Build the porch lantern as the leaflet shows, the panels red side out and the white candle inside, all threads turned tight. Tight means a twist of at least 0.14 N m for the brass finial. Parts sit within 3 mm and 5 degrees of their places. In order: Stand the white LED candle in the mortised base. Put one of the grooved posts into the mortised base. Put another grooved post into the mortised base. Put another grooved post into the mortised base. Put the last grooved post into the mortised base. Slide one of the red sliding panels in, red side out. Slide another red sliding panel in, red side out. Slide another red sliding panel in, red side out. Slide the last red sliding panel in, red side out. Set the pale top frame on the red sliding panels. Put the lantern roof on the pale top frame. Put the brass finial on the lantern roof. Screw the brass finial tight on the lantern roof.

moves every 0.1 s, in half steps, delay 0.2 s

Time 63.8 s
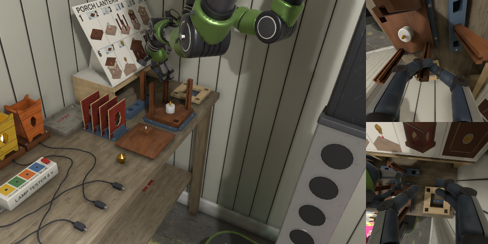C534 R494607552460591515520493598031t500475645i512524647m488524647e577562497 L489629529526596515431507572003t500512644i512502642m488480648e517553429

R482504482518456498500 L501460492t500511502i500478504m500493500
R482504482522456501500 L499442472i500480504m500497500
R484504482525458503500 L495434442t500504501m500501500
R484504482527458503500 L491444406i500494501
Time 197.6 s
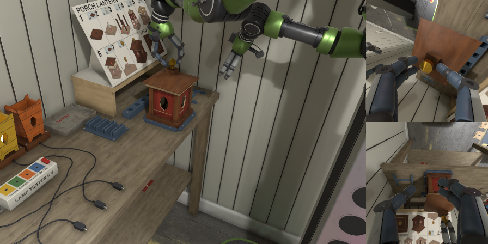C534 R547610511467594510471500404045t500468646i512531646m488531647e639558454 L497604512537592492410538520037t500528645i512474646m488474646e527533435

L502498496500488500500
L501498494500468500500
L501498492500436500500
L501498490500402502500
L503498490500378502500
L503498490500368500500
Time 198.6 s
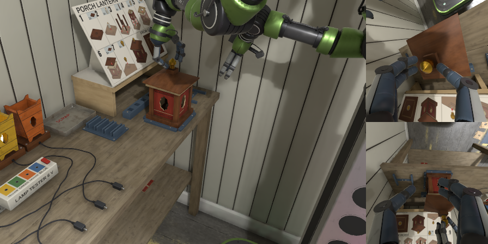C534 R547610511467594510471500404045t500468646i512531646m488531647e639558454 L497604511527592527435538434037t500528646i512473646m488474646e530541429

L508498497500364500500
L508498497500364500500
L508500497500362498500
L506498497500362498500
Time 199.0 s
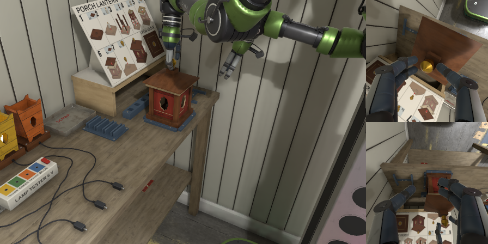C534 R547610511467594510471500404045t500468646i512531646m488531647e639558454 L498604512499593538502538407037t500528646i512473646m488474646e532543427

L506498499500362498500
L506498501500364500500
L506500503500364500500
L504498504500362500500
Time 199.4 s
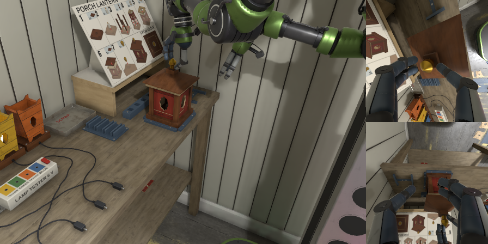C534 R547610511467594510471500404045t500468646i512531646m488531647e639558454 L498604512472593525569538438037t500528646i512473646m488474646e534542429

L502498502500362498500
L500498502500362498500
L500498502502364500500
L498498504502364500500
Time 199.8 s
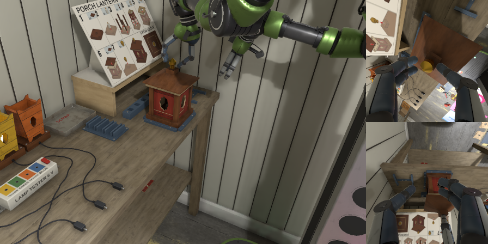C534 R547610511467594510471500404045t500468646i512531646m488531647e639558454 L498604512463593496592538508037t500528646i512473646m488474646e533538433

L498498502502364500500
L496498502500364500500
L496498500500376500500
L496498500502396502500
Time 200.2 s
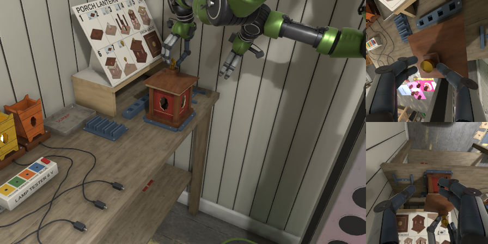C534 R547610511467594510471500404045t500468646i512531646m488531647e639558454 L498604513477593470558538572037t500528646i512473646m488474646e531533437

L498498498502428502500
L500498498
hold
L502498498500496500500
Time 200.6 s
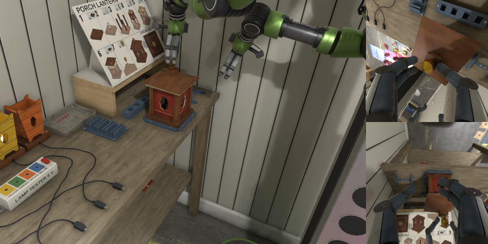C534 R547610511467594510471500404045t500468646i512531646m488531647e639558454 L497604513497593462509538592037t500528646i512473646m488474646e529531438

hold
hold
hold
Lt500495500i500508500m500507500
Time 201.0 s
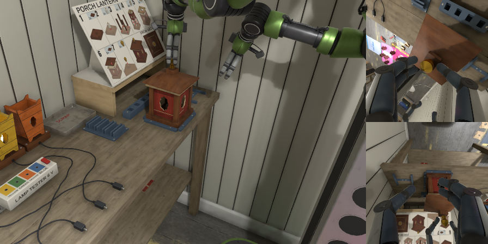C534 R547610511467594510471500404045t500468646i512531646m488531647e639558454 L498604513498593462506538592037t500528646i512473646m488474646e529531438

Li500510500m500510500
L502498496t500495500i500505500m500504500
Lt500495500i500505500m500504500
Lt500495500m500503500
Lt500496498i500503499m500503499
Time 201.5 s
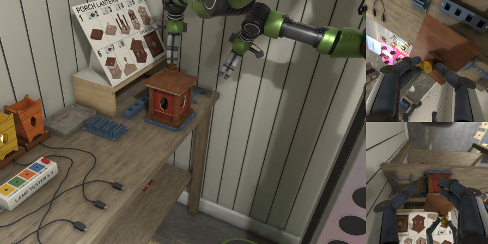C534 R547610511467594510471500404045t500468646i512531646m488531647e639558454 L498604513498593462506538592025t500523646i512481646m488480646e529531438

Lt500489495i500509497m500508497
Lt500483493i500513495m500512496
L502498496500512500500t500484494
L504498498500534502500t500484494i500513495m500512496
L507498495500566502500
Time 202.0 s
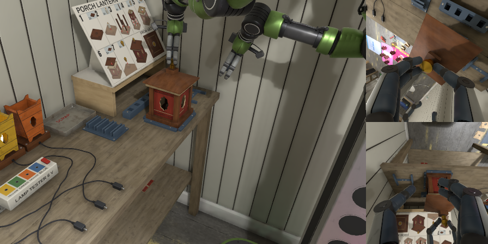C534 R547610511467594510471500404045t500468646i512531646m488531647e639558454 L498604513498593462506538592020t500520645i512483646m488483646e529531438

L509498495502600500500
L507498493500622500500t500485494
L507498493500632500500
L505498491500636500500
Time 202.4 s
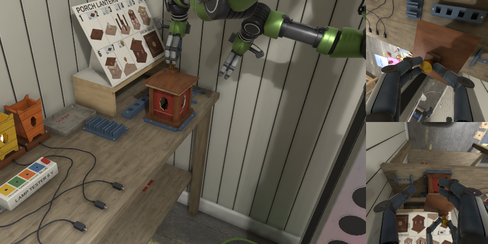C534 R547610511467594510471500404045t500468646i512531646m488531647e639558454 L498604513482593467543538582020t500520645i512483646m488483646e531534436

L505498491500636498500
L503498490500638498500
L501498490500636498500
L501498490500636500500
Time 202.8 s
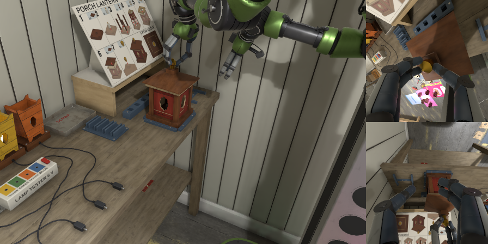C534 R547610511467594510471500404045t500468646i512531646m488531647e639558454 L498604512463592490589538526020t500520644i512483646m488483646e533539432

L499498490498636500500
L499498490498638500500
L497498492498638500500
L497498492498636500500
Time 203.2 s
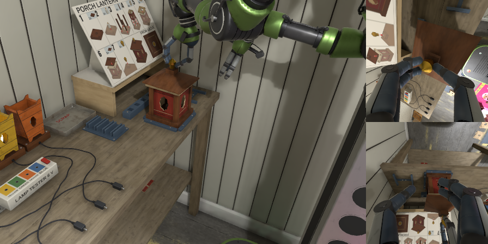C534 R547610511467594510471500404045t500468646i512531646m488531647e639558454 L498604512467592519580538454020t500520644i512483646m488483646e534543428

L495498495498636500500
L495498495498636500500
L494498497498638500500
L496498498500638500500
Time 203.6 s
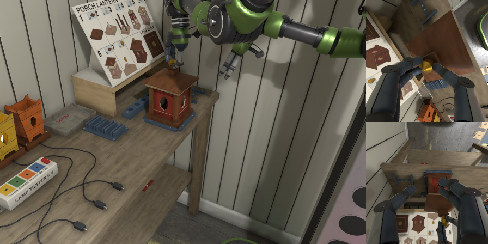C534 R547610511467594510471500404045t500468646i512531646m488531647e639558454 L498604511491593537522538410019t500520644i512483646m488483646e532543427

L496498498500638500500
L496498500500638500500
L496498500500638502500
L498498502500638502500
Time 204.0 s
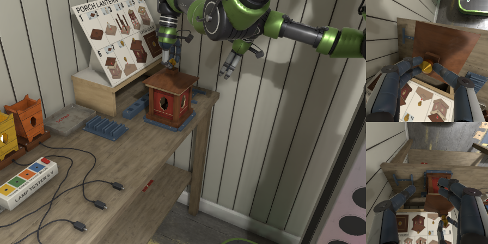C534 R547610511467594510471500404045t500468646i512531646m488531647e639558454 L497604512521592532450538422019t500520644i512483646m488483646e530540429

L498496502500636502500
L500498502500624502500
L500498502500602502500
L500496500500572502500
